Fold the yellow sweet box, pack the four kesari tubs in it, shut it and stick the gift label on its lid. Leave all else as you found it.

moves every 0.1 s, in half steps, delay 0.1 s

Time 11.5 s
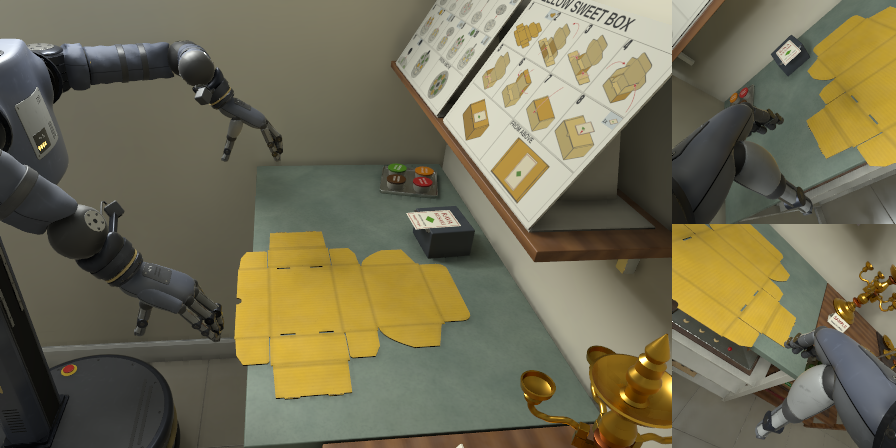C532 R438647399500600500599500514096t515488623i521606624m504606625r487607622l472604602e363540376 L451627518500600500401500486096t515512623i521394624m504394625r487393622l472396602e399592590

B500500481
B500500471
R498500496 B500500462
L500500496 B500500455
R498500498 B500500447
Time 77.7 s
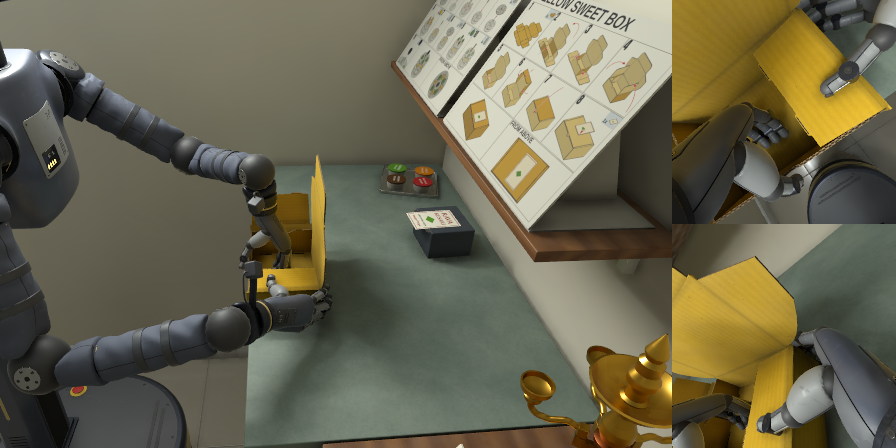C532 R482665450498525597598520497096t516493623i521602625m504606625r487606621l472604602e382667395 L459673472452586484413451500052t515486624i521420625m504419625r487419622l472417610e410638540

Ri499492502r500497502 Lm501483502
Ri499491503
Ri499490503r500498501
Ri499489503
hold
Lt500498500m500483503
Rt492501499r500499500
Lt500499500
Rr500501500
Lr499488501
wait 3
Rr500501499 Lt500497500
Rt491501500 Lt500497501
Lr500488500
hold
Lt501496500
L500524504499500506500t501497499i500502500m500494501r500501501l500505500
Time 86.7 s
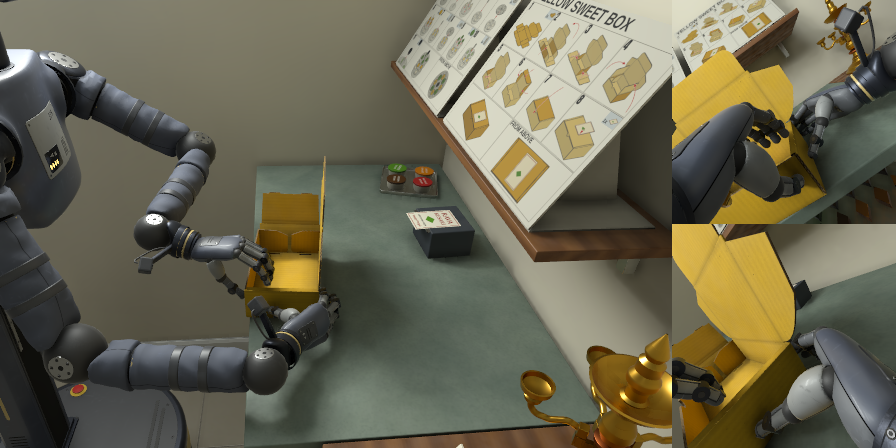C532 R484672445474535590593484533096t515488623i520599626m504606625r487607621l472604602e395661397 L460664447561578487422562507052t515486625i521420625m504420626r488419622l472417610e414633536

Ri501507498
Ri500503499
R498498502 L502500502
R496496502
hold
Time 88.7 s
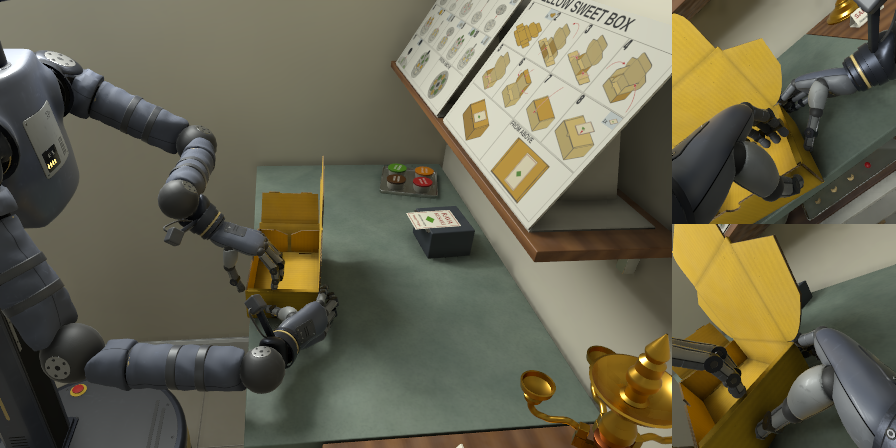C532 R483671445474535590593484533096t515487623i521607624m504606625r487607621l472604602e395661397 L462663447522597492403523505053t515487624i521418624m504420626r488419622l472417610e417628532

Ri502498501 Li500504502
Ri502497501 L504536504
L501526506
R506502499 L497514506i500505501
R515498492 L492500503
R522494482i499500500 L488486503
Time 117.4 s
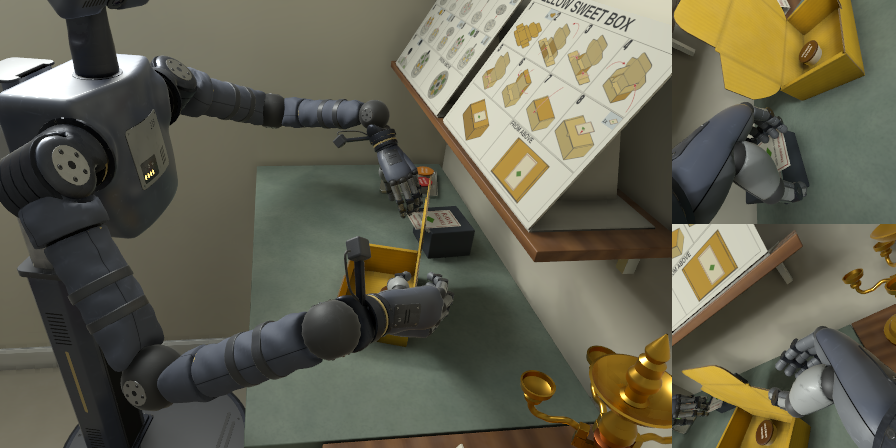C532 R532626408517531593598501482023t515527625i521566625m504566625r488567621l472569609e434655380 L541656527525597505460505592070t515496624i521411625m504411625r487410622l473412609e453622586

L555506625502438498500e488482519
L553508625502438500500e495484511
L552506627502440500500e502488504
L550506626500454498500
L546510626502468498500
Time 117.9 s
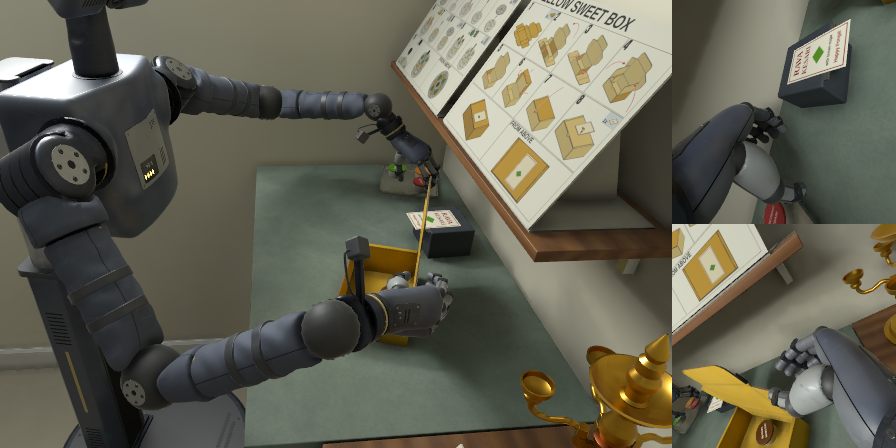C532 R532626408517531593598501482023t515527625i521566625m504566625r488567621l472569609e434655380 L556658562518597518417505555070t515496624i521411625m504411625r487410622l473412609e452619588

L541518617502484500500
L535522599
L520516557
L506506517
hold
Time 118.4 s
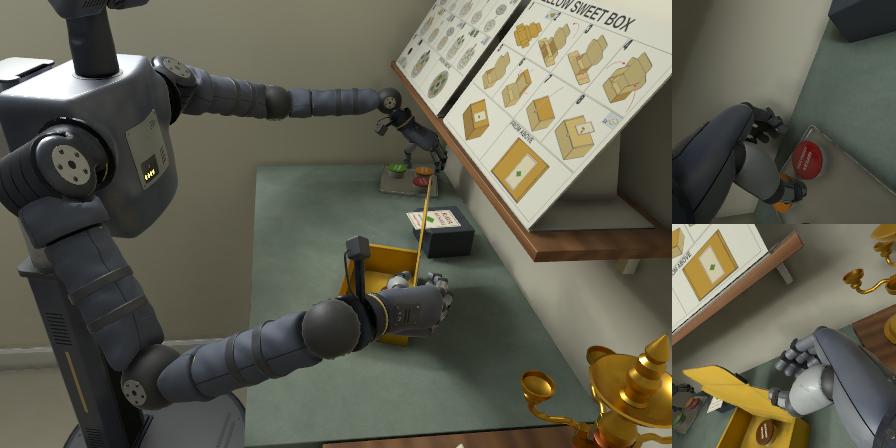C532 R532626408517531593598501482023t515527625i521566625m504566625r488567621l472569609e434655380 L564662586516597520411505546070t515496624i521411625m504411625r487410622l473412609e457618584

hold
hold
hold
L502520500
L502540500
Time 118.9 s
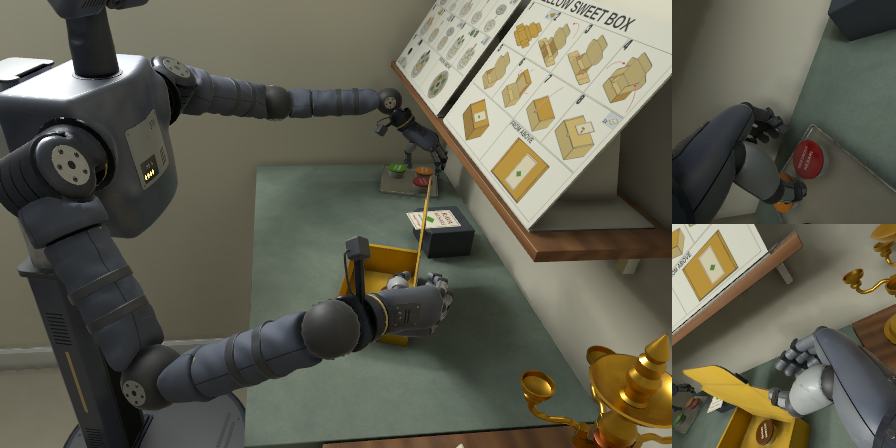C532 R532626408517531593598501482023t515527625i521566625m504566625r488567621l472569609e434655380 L564662586516596521412505546070t515496624i521411625m504411625r487410622l473412609e458618584

L500548500
L500544500
L500538498
L500526500
L498514500
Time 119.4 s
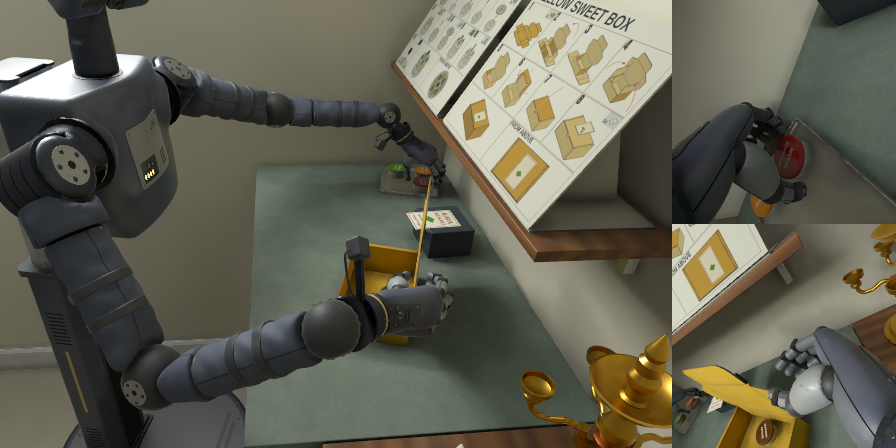C532 R532626408517531593598501482023t515527625i521566625m504566625r488567621l472569609e434655380 L565674586516597521412505546070t515496624i521411625m504411625r487410622l473412609e458622581

hold
hold
Lt500495500i500504500m500504500r500504500l499502500
Lt500487500i500512500m500512500r500512500l499509500
Lt500487500i500512500m500512500r500512500
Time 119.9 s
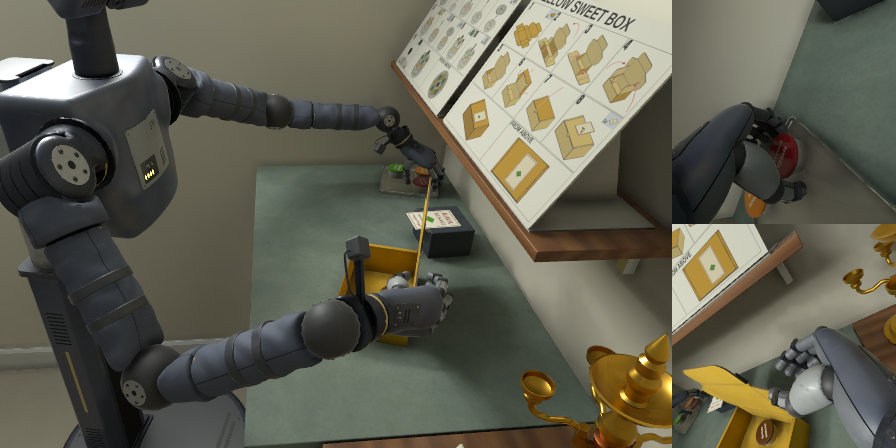C532 R532626408517531593598501482023t515527625i521566625m504566625r488567621l472569609e434655380 L564675586516597521412505546060t515491624i521416625m504415625r487415622l473416611e458623581

Lt500499500i500501500m500501500r500506500l500503498
Lt500496500i500501500m500500499r500503500l500501499
Lt500491499i500503499m500501499
L500496500t500489499i500505499m500503499r500503500l500502500
L500488500i500505500m500505500r500503500l500503500
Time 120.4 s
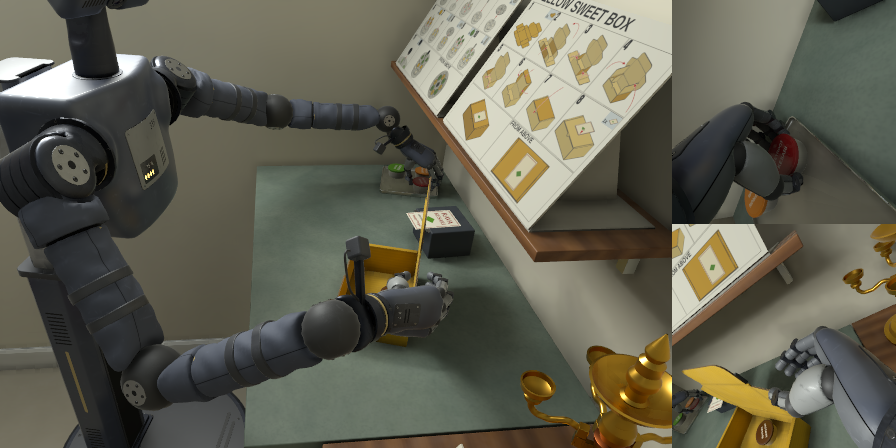C532 R532626408517531593598501482023t515527625i521566625m504566625r488567621l472569609e434655380 L564675586516597521412505546048t515483624i521421625m504419625r487424622l473421609e458623581

L500474500
L500456500t501492499i499506500m500505500r500502500l500502500
L500444498t501491499
L500460500
hold
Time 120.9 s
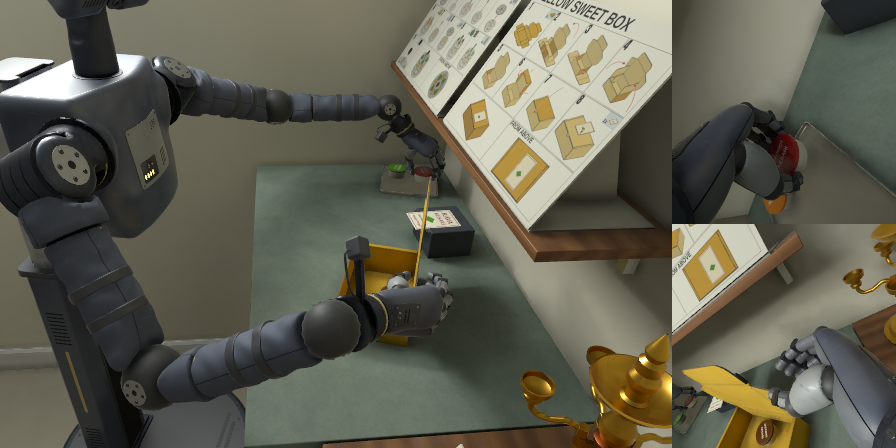C532 R532626408517531593598501482023t515527625i521566625m504566625r488567621l472569609e434655380 L564665586516596521412505546047t516483624i521422625m504421626r487426622l473424609e458619583

hold
hold
L481480458
L462462411e460492536
L448464388
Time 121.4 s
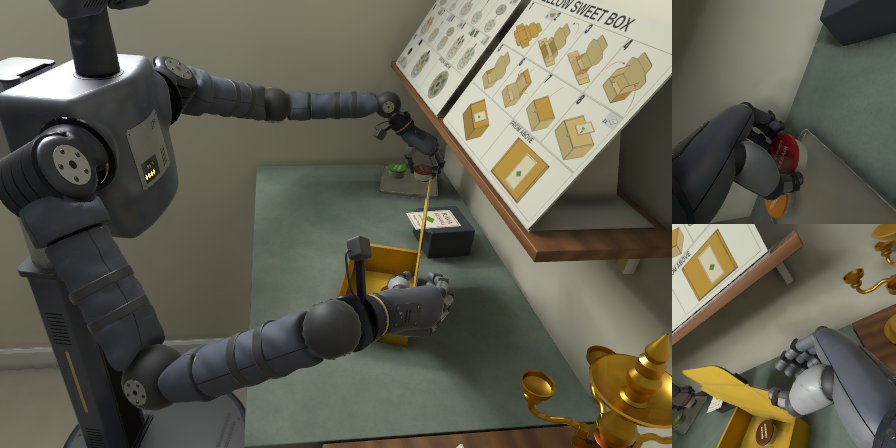C532 R533626408517531593598501482023t515527625i521566625m504566625r488567621l472569609e434654380 L561661577516596521412505546047t516484624i521422625m504421626r487426622l473424609e454619587

L445474379500502500500t499490499i500505499m500504499r500502500
L446482373498516500500
L447484375498532500500
L447486375500542502500
L447486375500546502500
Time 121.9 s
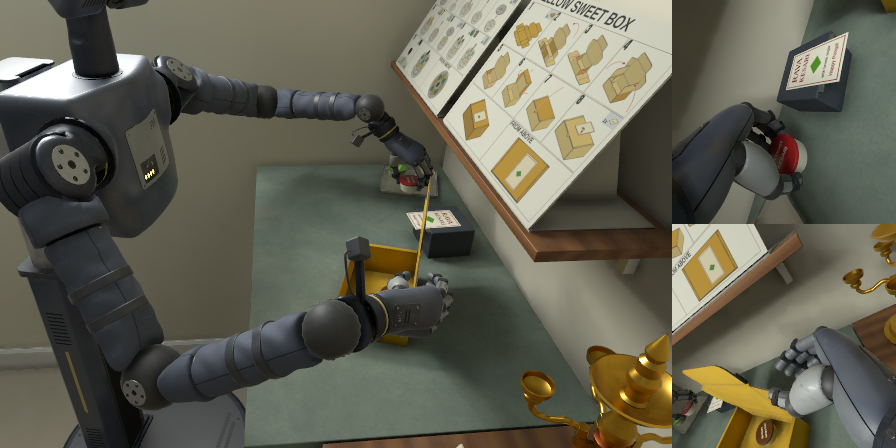C532 R532626408517531593598501482023t515527625i521566625m504566625r488567621l472569609e434654380 L546656544521596517423505563047t515484624i521423625m504421625r487426622l473424609e450620590

L450486374498546502500
L454486374498544500500
L456488372500544500500e534510468
L460490373500544500500e541510460
L466490373500544500500
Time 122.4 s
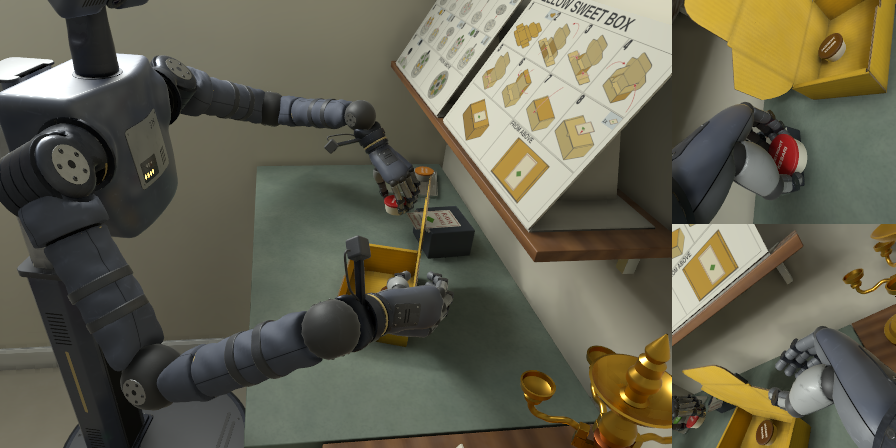C532 R532626408517531593598501482023t515527625i521566625m504566625r488567621l472569609e434655380 L534653509526596508455505589047t515484624i521423625m504421625r487426622l473424609e457623582

L468492372500544502500
L468500372500542502500
L466510373498542500500
L457522380498544500500
L450532392500542500500
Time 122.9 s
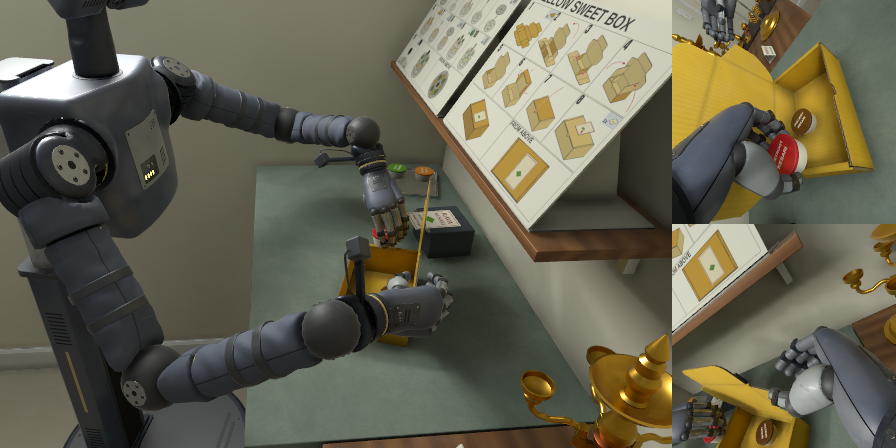C532 R532626407517531593598501482023t515527625i521566625m504566625r488567621l472569609e434655380 L524654474526596497495505600047t515484624i521423625m504421625r487426622l473424609e469628563

L453538412500534500500
L463538435498528500500
L476538461498520500500
L486536478498514500500
L495538491500508500500
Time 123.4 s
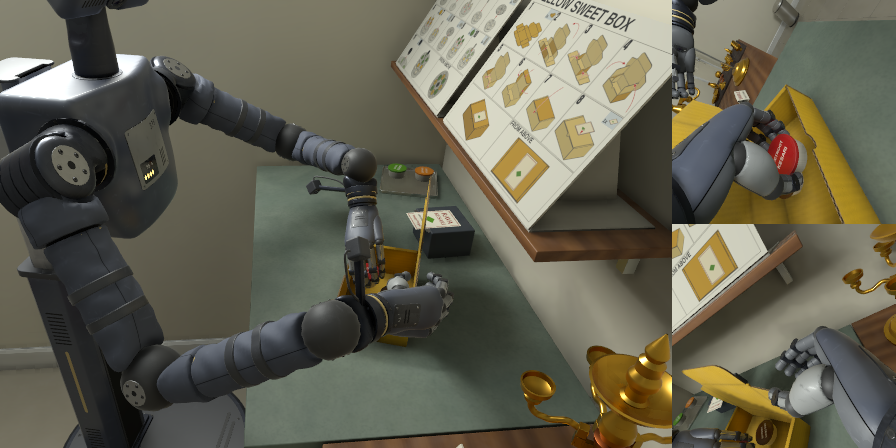C532 R532626408517531593598501482023t515527625i521566625m504566625r488567621l472569609e434655380 L515665458525596490519505598047t515484624i521423625m504421625r487426622l473424609e471633552

L498542498
L500540500
L500532500
L500522502
L500514500t499493499i500503500m500503499r500501500
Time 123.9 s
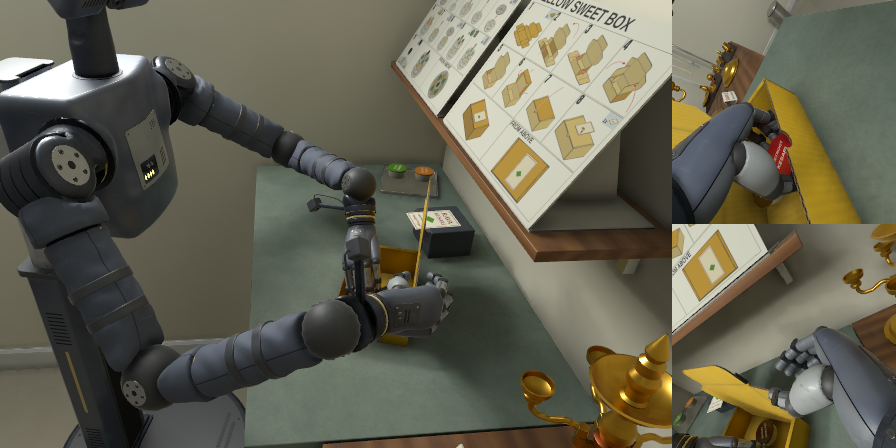C532 R532626408517531593598501482023t515527625i521566625m504566625r488567621l472569609e434655380 L515674458524596490520505598047t515484624i521423625m504421625r487426622l473424609e469637551

Lt500497500i500501500m500501500r500501500
L498502500t500501500i500499500m500499500r500499500l500499500
Lt500502500i500498500m500498500r500498500l500497500
Lt500503500i500497500m500497500r500496500l500496500
Lt500504500i500496500m500496500r500495500l500495500
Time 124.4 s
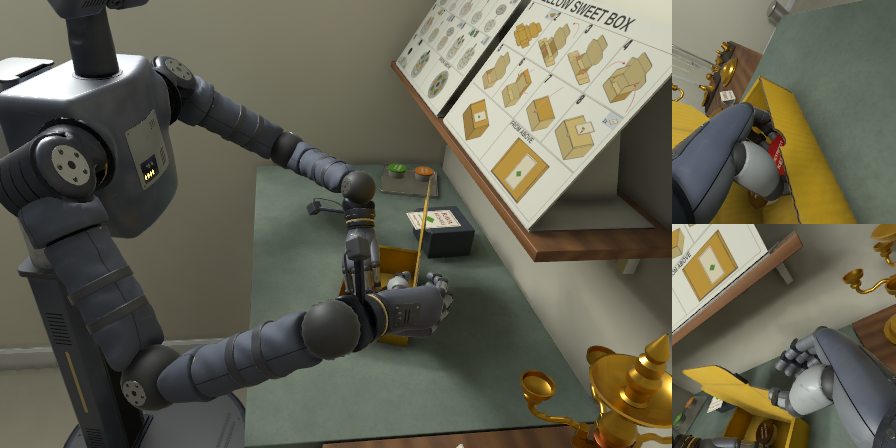C532 R532626408517531593598501482023t515527625i521566625m504566625r488567621l472569609e434655380 L515675458525596490520505598052t515486625i521420625m504418625r487424622l473422609e469637551

Lt500510500i500491500m500491500r500486500l500487499
hold
Lm500496500
Lt500502500i500498500r501497499
hold
hold
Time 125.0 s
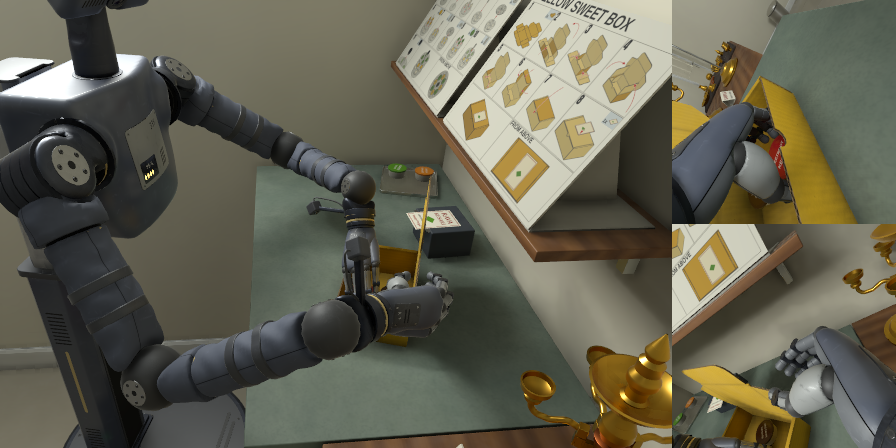C532 R532626408517531593598501482023t515527625i521566625m504566625r488567621l472569609e434655380 L515675458525596490520505598070t515496625i521411625m504410625r488410621l473408608e469637551

hold
L500482500
L500464500
L500446500
L501436508500496500500i500501500r500501500e515470512
L509438543500478500500t500495500i500503500m500501500
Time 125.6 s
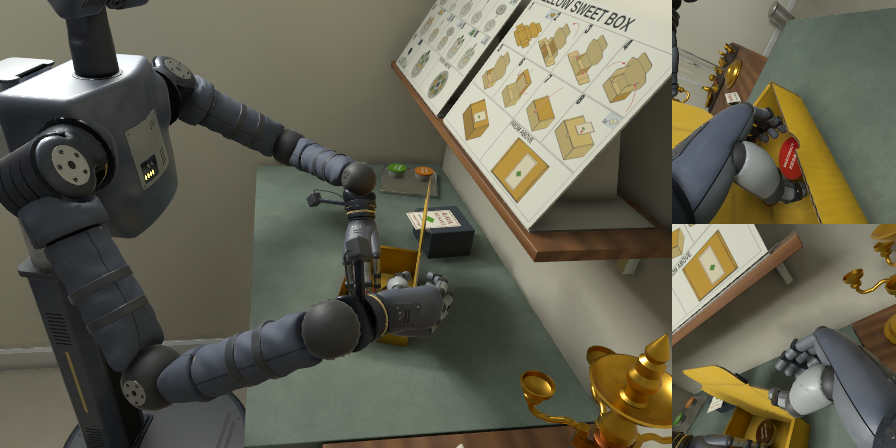C532 R532626408517531594598501482023t515527625i521566625m504566625r488567621l472569609e434655380 L515666458525596490520505598070t515496625i521411625m504410625r488410621l473408608e471633553

L519448585500458500500t500501500i500501500m501500500
L524460611500446500500t500500499i500499500m500501500
L525472621500444500500t500501500
L526480624500444502500i500499500
L529482622500444502500
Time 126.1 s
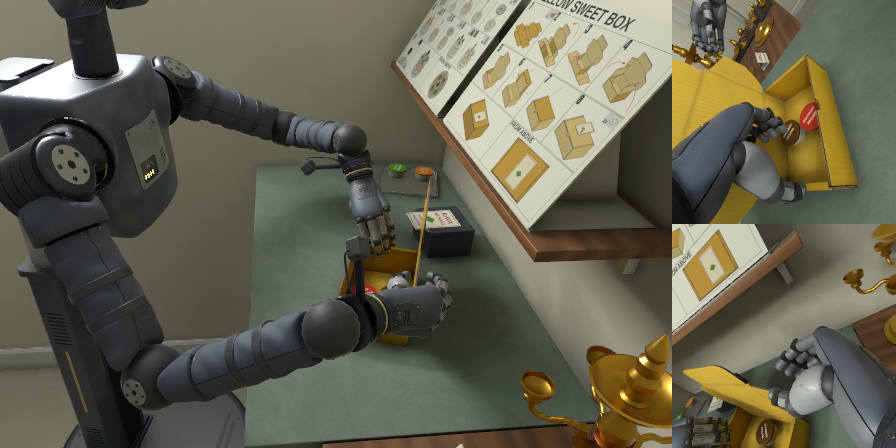C532 R532626408517531594598501482023t515527625i521566625m504566625r488567621l472569609e434655380 L520655484527596501477505597069t515495624i521411625m504411626r488410621l473408608e462627574

L529486622500444500500
L528488624500444500500
L530492626500444500500
L530498626502444500500
L530506624502444500500
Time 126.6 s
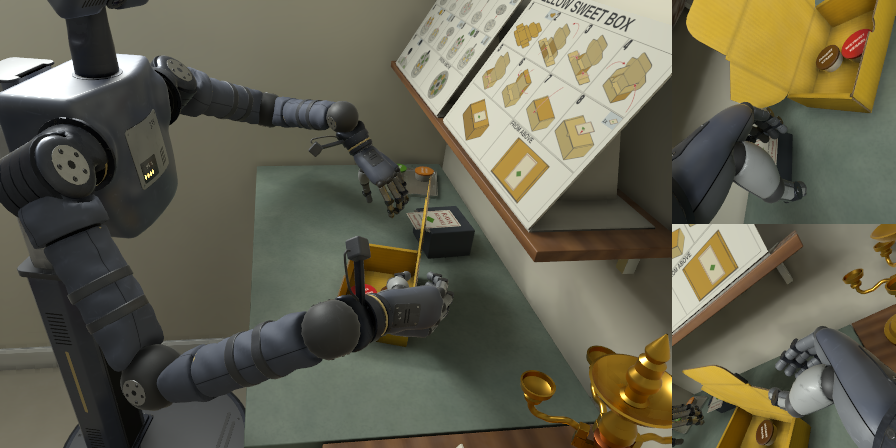C532 R532626408517531594598501482023t515527625i521566625m504566625r488567621l472569609e434655380 L529652518522597514431506572069t515495625i521411625m504411626r488410621l473408608e449622589

L530512624502444500500
L530514624500444500500
L530512626500444500500e480480520
L530512626502444500500e489484513
L532510626502444500500
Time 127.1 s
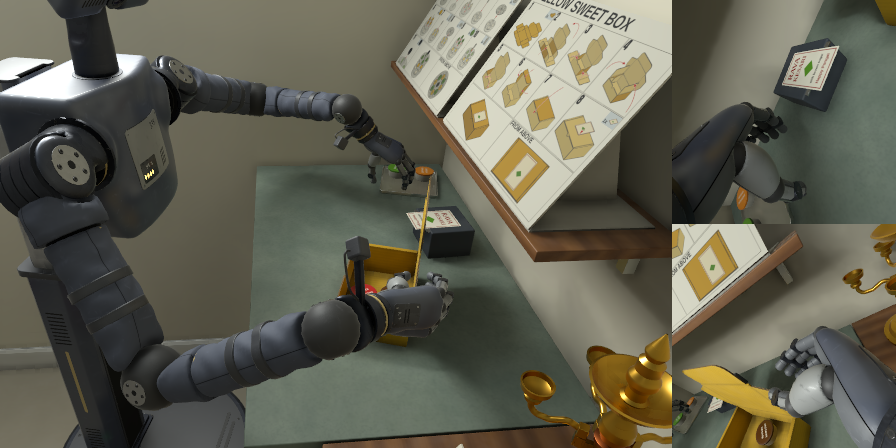C532 R532626408517531593598501482023t515527625i521566625m504566625r488567621l472569609e434655380 L537655553511597523404505527069t515495625i521411625m504411626r488410621l473408608e442617595

L532512626502444500500
L532512628502444498500
L532512628502444500500
L530514626500444500500
L532522624500444498500
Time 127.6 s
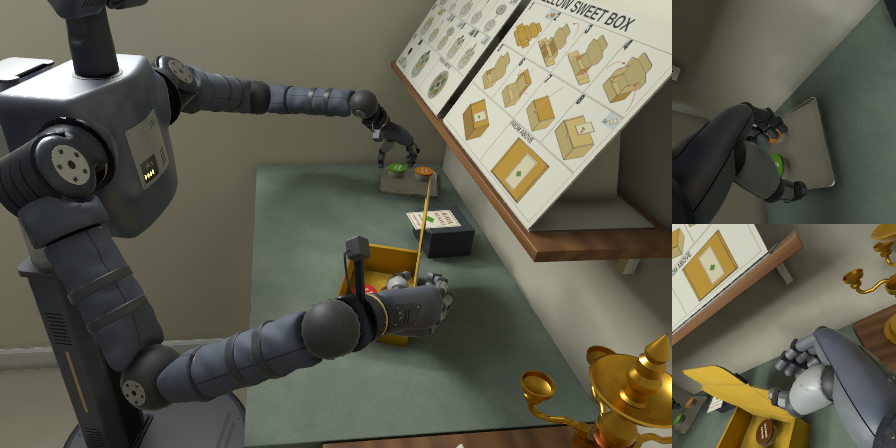C532 R532626408517531593598501482023t515527625i521566625m504566625r488567621l472569609e434655380 L545658589498597526404505474069t515495625i521411625m504411626r488410621l473408608e446619592

L529528616502448500500
L519518568502468500500
L506506521
hold
hold
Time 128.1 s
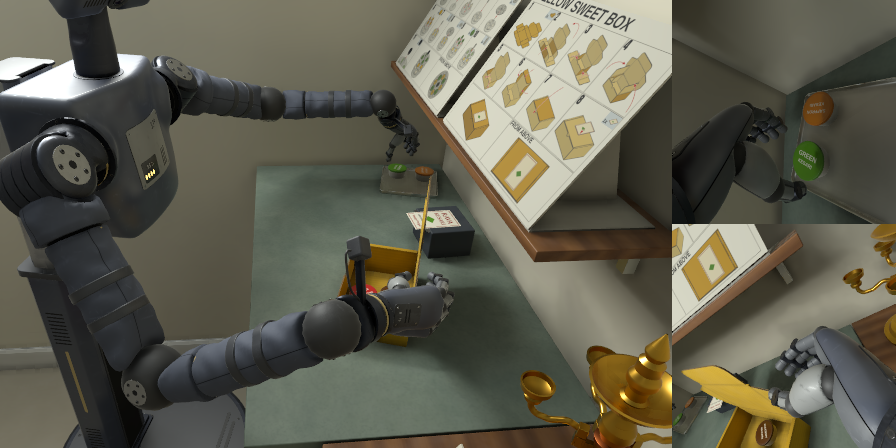C532 R532626408517531593598501482023t515527625i521566625m504566625r488567621l472569609e434655380 L549662608490597524416505446069t515495625i521411625m504411626r488410621l473408608e452620587

hold
hold
L502502498
hold
hold
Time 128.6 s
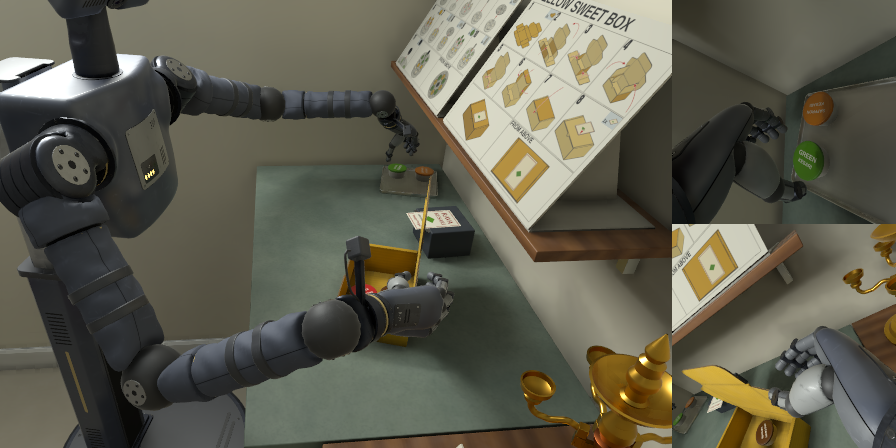C532 R532626408517531593598501482023t515527625i521566625m504566625r488567621l472569609e434655380 L549662608490597524416505446069t515495625i521411625m504411626r488410621l473408608e453620587

hold
hold
L498520500
L498540500
L498548500
L500546500
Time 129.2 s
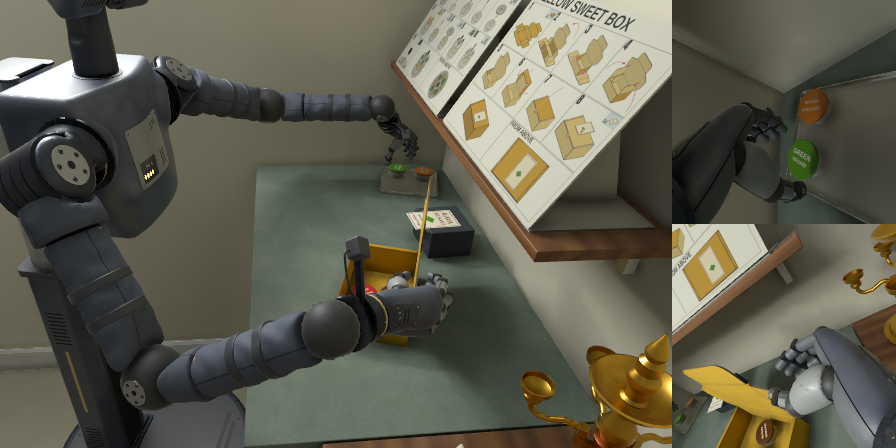C532 R532626408517531593598501482023t515527625i521566625m504566625r488567621l472569609e434655380 L549668608490597524416505446069t515495625i521411625m504411626r488410621l473408608e452622586

L500536498
L500526500
L500514500
Le500494502
hold
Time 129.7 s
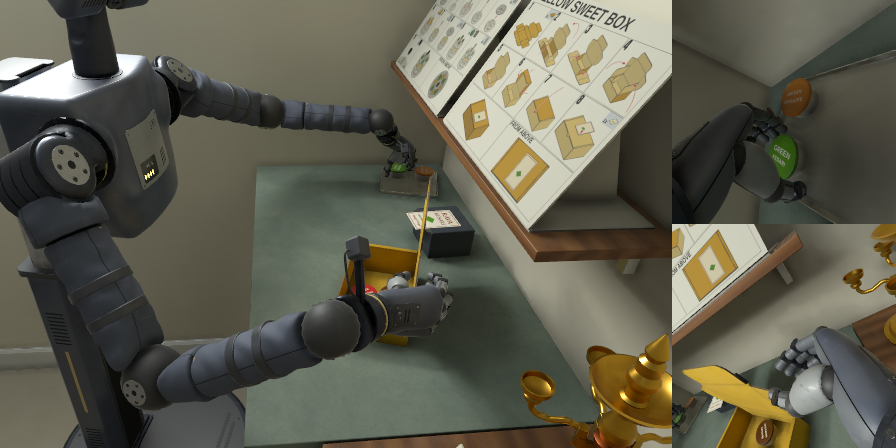C532 R532626408517531593598501482023t515527625i521566625m504566625r488567621l472569609e434654380 L549675608490597524416505446069t515495625i521411625m504411626r488410621l473408608e452624585

Lt500497500i500504500m500504500r500504500l500507501
Lt500489500i500512500m500512500r500512500l500515501
Li500512500m500512500r500512500
Lt500490500i500506500m500505500r500506500l499505500
Lt500502500r500505500l500502500
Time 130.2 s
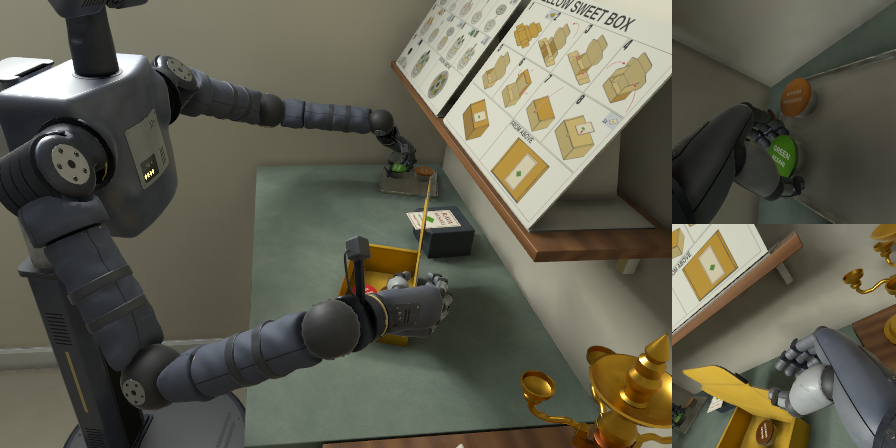C532 R532626408517531593598501482023t515527625i521566625m504566625r488567621l472569609e433654380 L549675608490597524416505446050t515486625i521422625m504421626r488422621l473423609e452624585

Lt500498500i500501500m500502500r500505500l500502500
Lt500494499i500504500m500504499
Lt500491499
L498498500t500489499i500506499m500505499l500502500
L498488500i500506499m501506499l500504500
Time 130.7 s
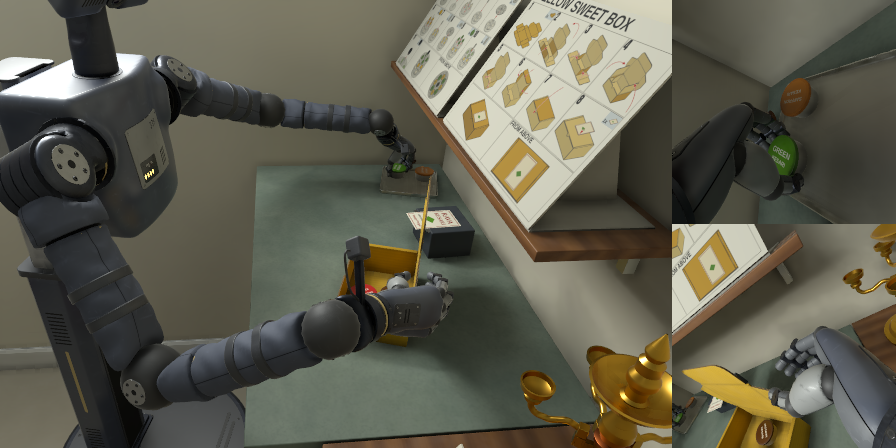C532 R532626408517531593598501482023t515527625i521566625m504566625r488567621l472569609e433654380 L549675608490597524416505446047t515485625i521424626m504422626r488426622l473424609e452624586

L500474500i500506499
L500456500r500502500
L500446498m500505499
L500460498
hold
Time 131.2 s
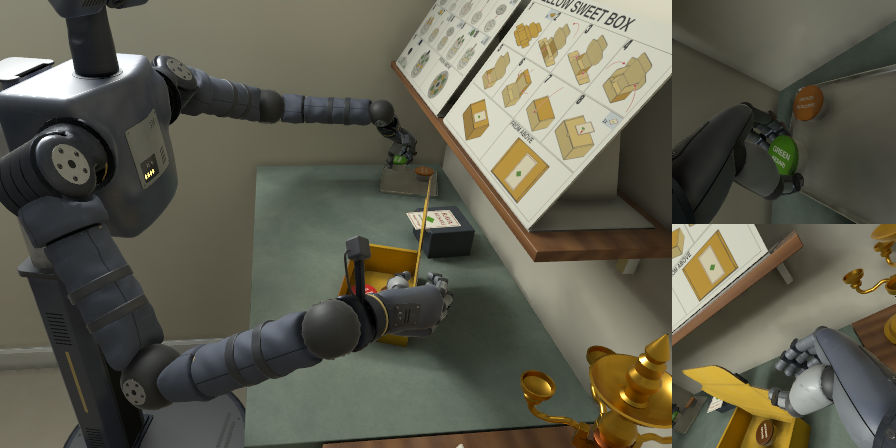C532 R532626408517531593598501482023t515527625i521566625m504566625r488567621l472569609e433654380 L549666608491597524416505446046t516485625i521425625m504423625r488427622l473428609e452620587

hold
hold
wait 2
L498498500
L498498502
hold
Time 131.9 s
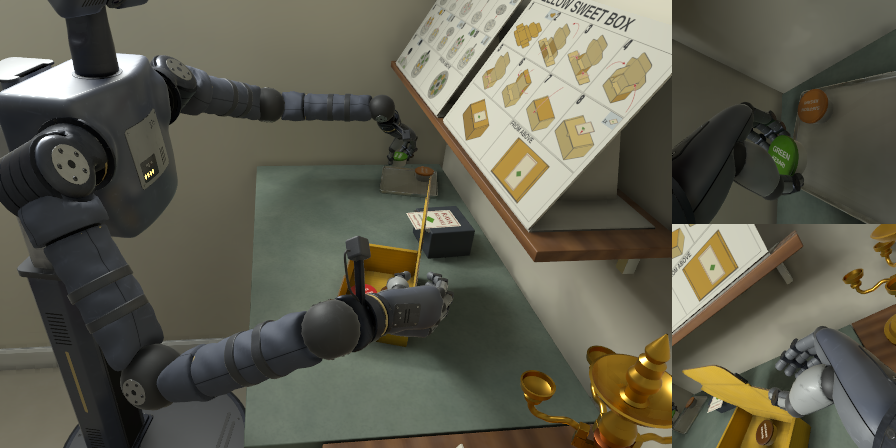C532 R532626408517531593598501482023t515527625i521566625m504566625r488567621l472569609e433654380 L549665608490597524416505446046t516485625i521425625m504423625r488427622l473428609e452620587

hold
hold
L491470451500510500500
L483444400500520500500
L476444373500524500500
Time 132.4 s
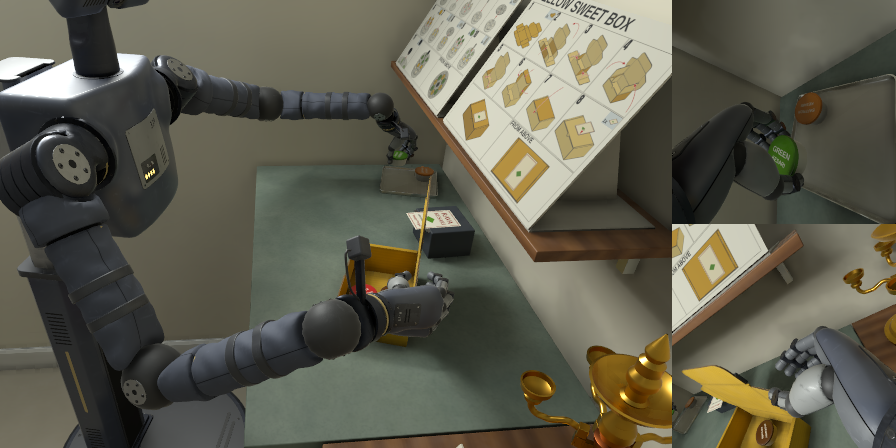C532 R532626408517531593598501482023t515527625i521566625m504566625r488567621l472569609e433654380 L548659598493597525412505453046t516485625i521425625m504423625r488427622l473428609e450620589

L475456364500524502500
L477466363500524502500e509500495
L477472361500526502500
L475474360498526500500
L475476360498524500500
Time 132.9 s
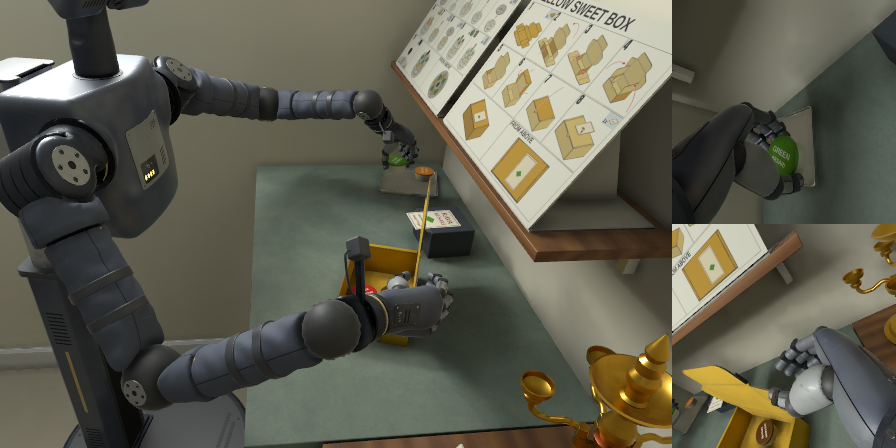C532 R532626408517531593598501482023t515527625i521566625m504566625r488567621l472569609e434655380 L541650561499596526404506474046t516485625i521425625m504423625r488427622l473428609e452621587

L475478360500524502500
L475482360500524502500
L475486362500524500500e542512448
L475490362500524500500t499489498r501502499e545510443
L473494362498524502500
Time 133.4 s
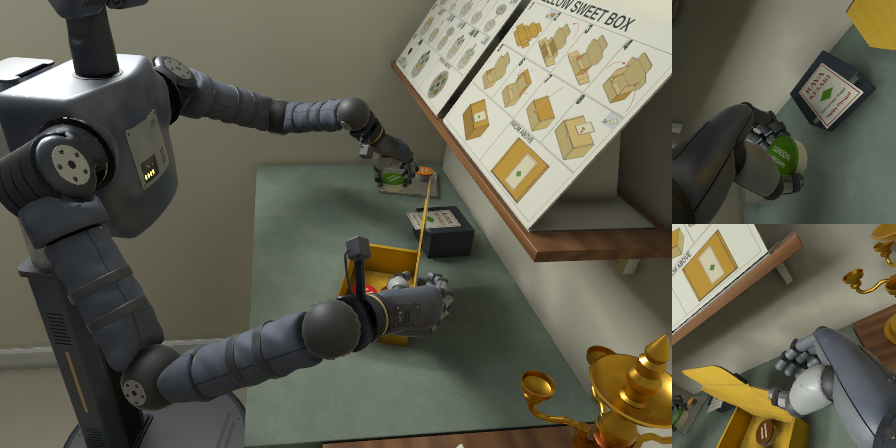C532 R532626408517531593598501482023t515527625i521566625m504566625r488567621l472569609e434654380 L534646524504596527400506496046t515485625i521425625m504423625r488427622l473428609e464625573

L473498362498524502500
L475504362500524500500
L477514365500524500500
L478530371500524500500
L479544381498524500500e514518431
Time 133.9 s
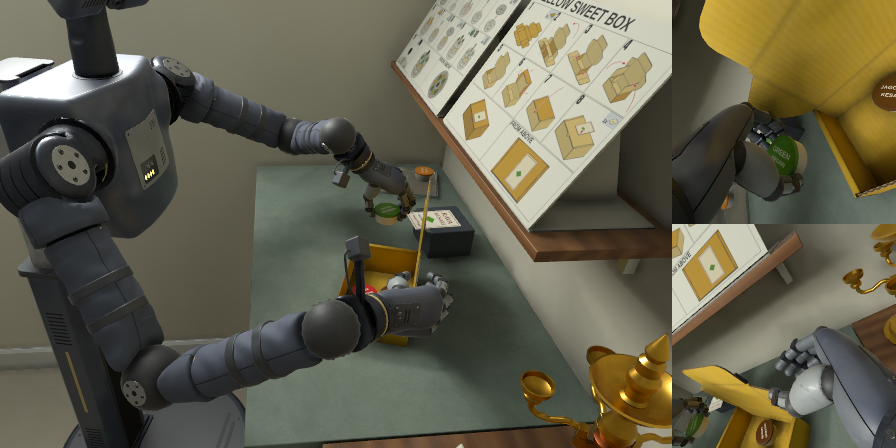C532 R532626407517531593598501482023t515527625i521566625m504566625r488567621l472569609e434655380 L528649486510596525402505519046t515485624i521425625m504423625r488427621l473428609e473631551

L485558414498520500500
L494566449498516500500
L498560478498512500500
L501548494500508500500
L500546500500504500500
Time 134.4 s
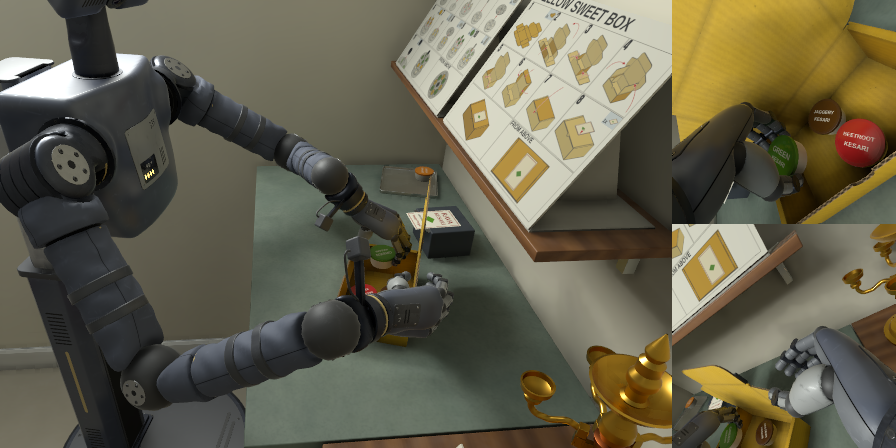C532 R532626408517531593598501482023t515527625i521566625m504566625r488567621l472569609e433654380 L526664473513597523406505533046t515485624i521425625m504423625r488427621l473428609e471636545

L500544500
L498538500
L500532500
L500524502
L500514500t499492500i499504500m500503500r500501500
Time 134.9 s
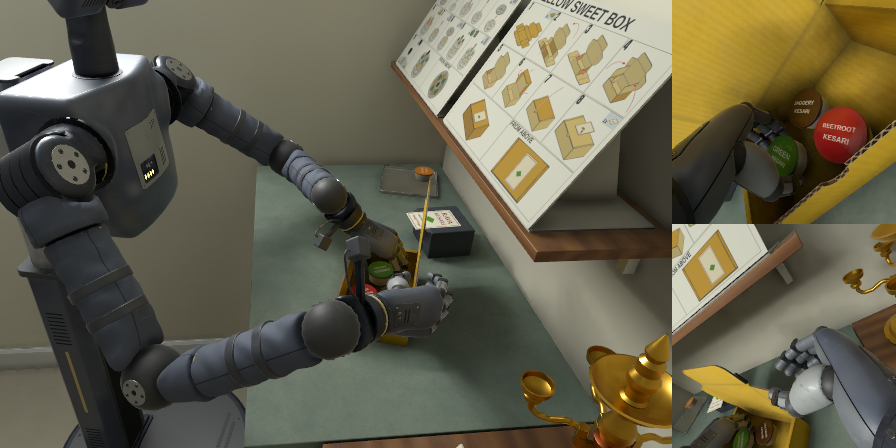C532 R532626408517531593598501482023t515527625i521566625m504566625r488567621l472569609e433654380 L526674473513597523406505533046t515485624i521425625m504423625r488427621l473428609e468640545

L500506500t500497500i500501500m500501500
Lt500501500i500499500m500499500r500499500l500499500
Lt500502500i500498500m500498500r500498500l500497500
Lt500503500i500497500m500497500r500496500l500496500
Lt500504500i500496500m500496500r500495500l500495500
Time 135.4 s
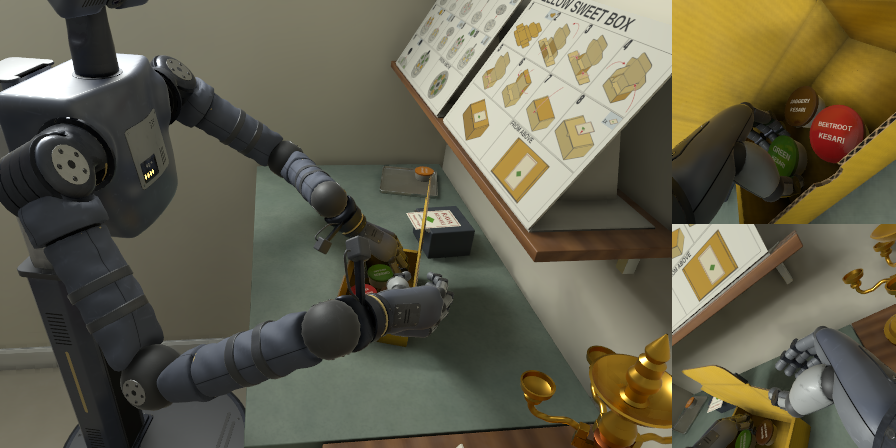C532 R532626408517531593598501482023t515527625i521566625m504566625r488567621l472569609e433654380 L526675473513597523406505533051t515488624i521423625m504421626r488424621l473426609e468641545

Lt500510500i500488500m500490500r500486500l500483499
Lt500507500
hold
hold
hold
Ll500501500
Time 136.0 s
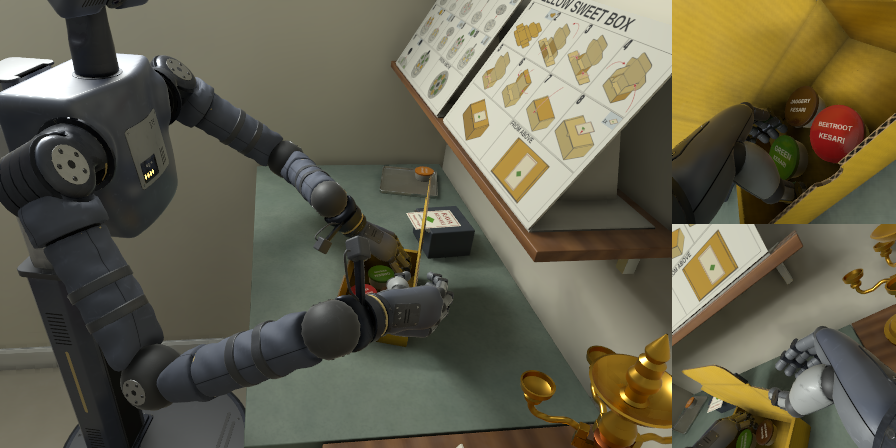C532 R532626408517531593598501482023t515527625i521566625m504566625r488567621l472569609e433654380 L526675473513597523406505533070t515496624i521411625m504411626r488410621l472408608e468641545

hold
Ll499499500
hold
L500498502
L500484502t500499500
L500466500e514482504
L498448498
L500436504t500499500l500501500
L500438522500498500500
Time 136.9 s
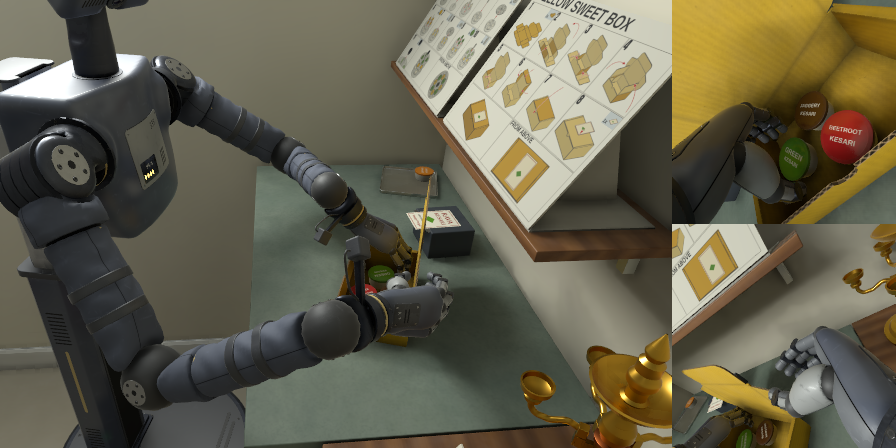C532 R532626408517531594598501482023t515527625i521566625m504566625r488567621l472569609e434655380 L526666473513597522406505533070t515496624i521411625m504411626r488410621l472408608e471636545

L501444548500496498500
L501452583500494496500l501502501
L504462611500492496500
L510474628498490498500l500501500e463476600
L519482633498490496500l500499500e455472600
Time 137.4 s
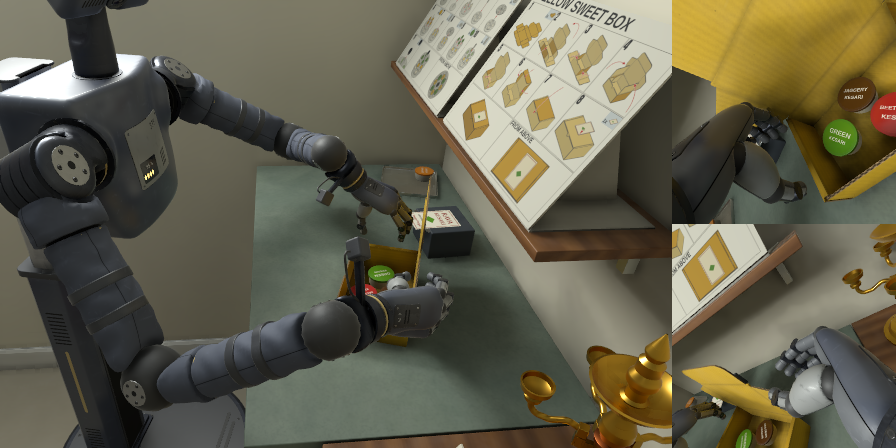C532 R532626407517531594598501482023t515527625i521566625m504566625r488567621l472569609e434655380 L527653493515596523404508528069t515495624i521411625m504411626r488410621l473410609e467631564

L538494629500490496500e454472587
L555504625500492496500
L563508624500490496500
L563512624500490496500
L561512623498490496500
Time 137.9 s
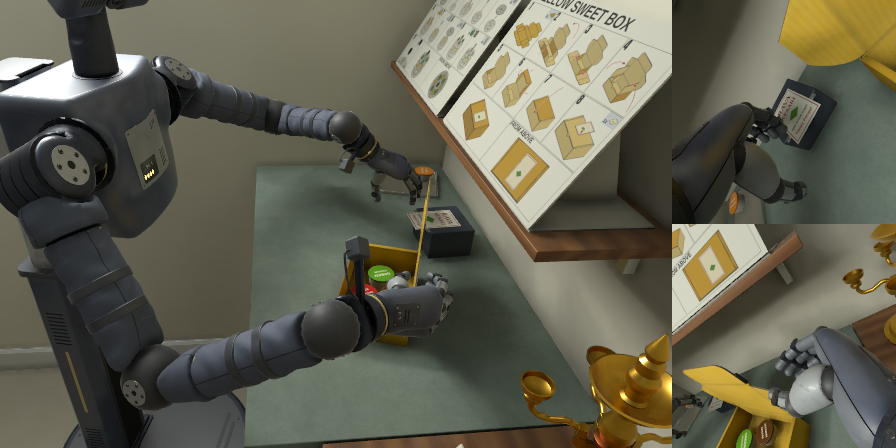C532 R532626408517531594598501482023t515527625i521566625m504566625r488567621l472569609e434655380 L540653528516596524402511519069t515495624i521411625m504411626r488410621l473410609e456624582

L556508627498490496500
L552508629501490494500
L550510628501490494500
L548510628500492496500e490480517
L546510630500492496500
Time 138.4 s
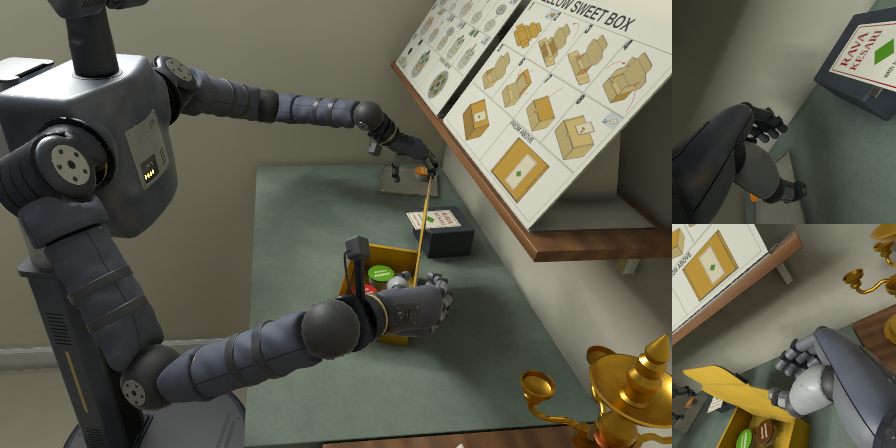C532 R532626408517531593598501482023t515527625i521566625m504566625r488567621l472569609e434655380 L555656563517595525402515510069t515495624i521411625m504411626r488410621l473410609e451620589

L544510630499490494500
L542514629499490494500
L540522627501490494500
L535528617501490494500
L521520569
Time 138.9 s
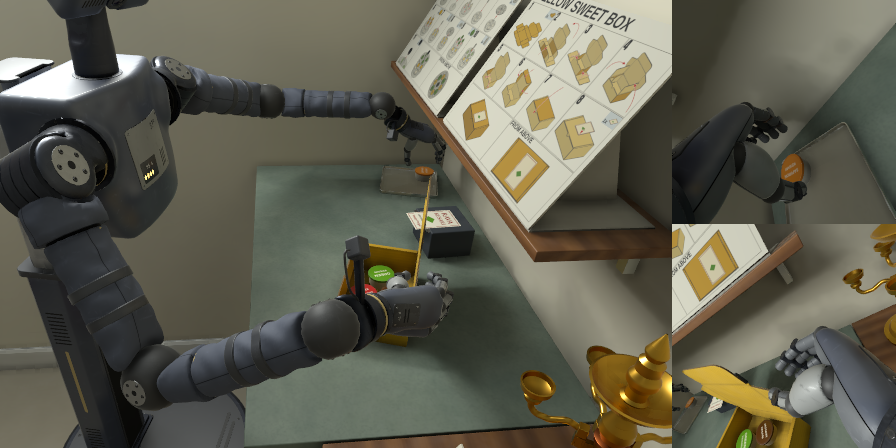C532 R532626408517531593598501482023t515527625i521566625m504566625r488567621l472569609e434655380 L567660598519595526402519501069t515495624i521411625m504411626r488410621l473410609e455618586

L508506521
hold
hold
hold
hold
